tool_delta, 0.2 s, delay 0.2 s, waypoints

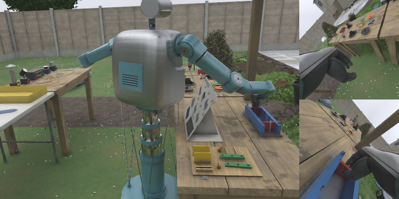R 672 601 1492, 4 99 15, 7 -15 99, 8, tips 15 33 124, 22 57 125, 4 57 126. L -198 387 1937, -1 100 0, -63 -1 -78, 24, tips 15 -27 124, 21 -66 125, 4 -66 125. Base. Camera 655, -1 32 95, 100 4 0

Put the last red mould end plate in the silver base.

R501501500500500500504t500499500i500502500m500503500 L500500500500500500501t500500500i500500500m500500500 B500500500
